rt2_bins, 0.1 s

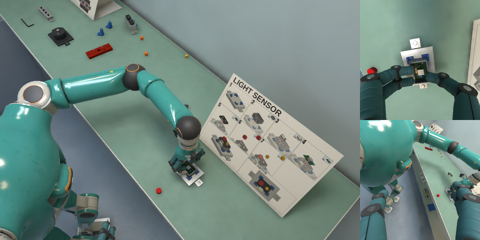R 300 -229 258, -15 85 -51, 85 37 37, 126, tips 0 -75 146, 12 74 147, -12 74 147. L 568 69 48, 1 -2 -100, 91 42 0, 20, tips 0 19 130, 12 -18 130, -12 -18 130. Base. Camera 516 -367 956, 3 57 -82, 100 -5 0

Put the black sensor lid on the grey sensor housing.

0 128 128 128 128 128 128 0 128 128 128 128 128 128 128 128 128 128 128 131 128 128 128 215 128 128 128 128 128 128 128 128 128 128 128 128
